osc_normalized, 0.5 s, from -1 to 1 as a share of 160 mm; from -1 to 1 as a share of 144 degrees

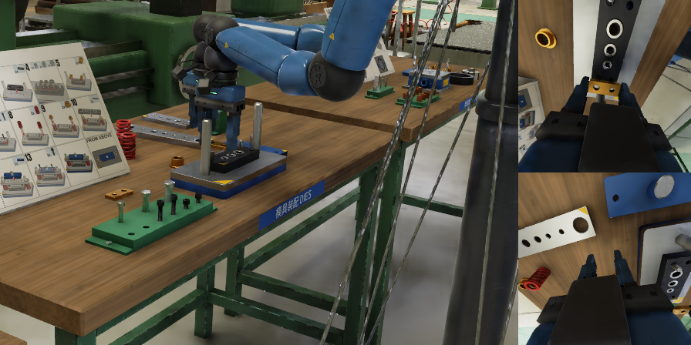R 567 -183 74, 2 0 -100, -99 17 -2, 35. L 451 5 94, -1 0 -100, -98 18 1, 56. Base. Camera -127 1456 529, 30 -90 -30, -94 -33 7

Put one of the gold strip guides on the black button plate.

[0.000, 0.000, 0.000, 0.000, 0.000, 0.000, 0.25, 0.001, 0.000, -0.022, 0.000, 0.000, 0.000, 0.03, 0.000, 0.000, 0.000]
